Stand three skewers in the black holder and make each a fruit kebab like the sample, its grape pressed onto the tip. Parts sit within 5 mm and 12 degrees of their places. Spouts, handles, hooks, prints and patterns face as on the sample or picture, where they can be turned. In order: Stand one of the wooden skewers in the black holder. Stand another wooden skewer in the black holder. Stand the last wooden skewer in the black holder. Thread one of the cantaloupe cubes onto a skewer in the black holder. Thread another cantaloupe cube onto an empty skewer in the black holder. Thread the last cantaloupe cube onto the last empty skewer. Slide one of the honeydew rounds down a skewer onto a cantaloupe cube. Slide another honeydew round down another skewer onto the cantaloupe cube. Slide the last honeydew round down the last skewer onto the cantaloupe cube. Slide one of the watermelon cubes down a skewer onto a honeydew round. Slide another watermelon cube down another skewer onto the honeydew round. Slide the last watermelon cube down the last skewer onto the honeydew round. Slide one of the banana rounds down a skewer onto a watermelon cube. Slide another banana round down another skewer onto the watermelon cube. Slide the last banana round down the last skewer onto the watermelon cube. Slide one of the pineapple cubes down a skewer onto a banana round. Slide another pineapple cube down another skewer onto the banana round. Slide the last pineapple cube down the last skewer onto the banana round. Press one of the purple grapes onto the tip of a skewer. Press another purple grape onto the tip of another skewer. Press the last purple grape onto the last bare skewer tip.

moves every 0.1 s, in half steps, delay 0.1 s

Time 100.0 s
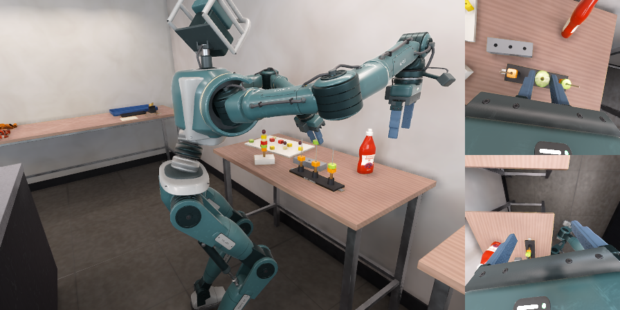C520 R611556428500600500430500429110e551521388 L583587516543587525552499415030e541527574

hold
L499508502
hold
hold
L500502500500500500512
L500500500
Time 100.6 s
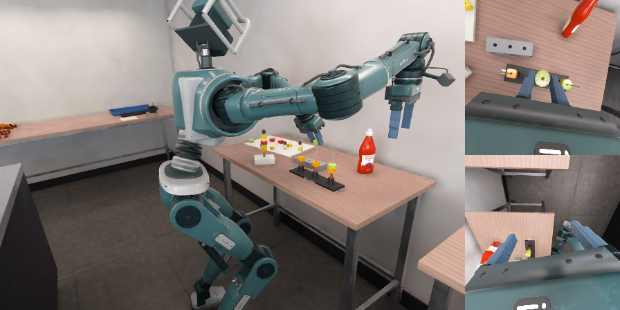C520 R611556428500600500430500429110e551521388 L583588516543587525552499415030e541528574

hold
hold
L500498500499498502500
L500498500498498506500
L500496500495500509500
L500496500491500514500
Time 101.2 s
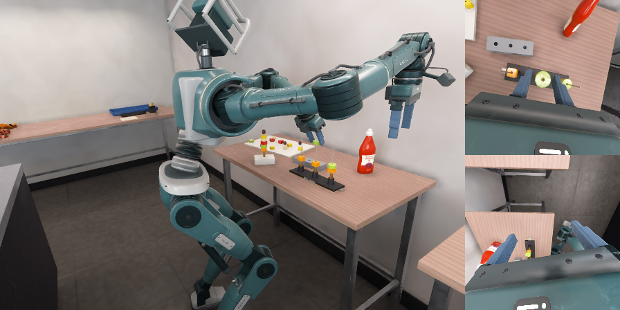C520 R611556428499600500430500429110e551521388 L582588516540588524553499415042e541528574

L500494500490500518500
L500494500489502519500
L498494499489502519500
L498496499489500519500
L500494500487500519500
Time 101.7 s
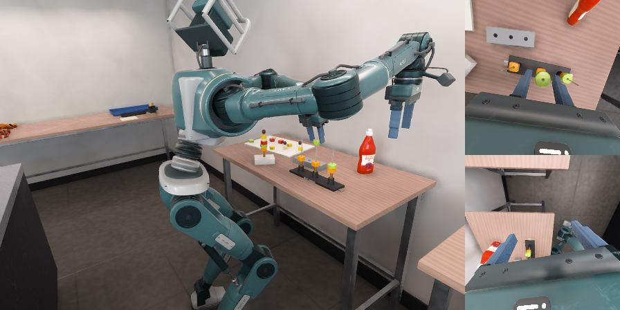C520 R611556428500600500430500429110e551521388 L582586516525596514552499415042e540529577

L500494500487500519500
L500496500489500519500
L498498499489500519500
L498498499490500518500
L500500500490500516500
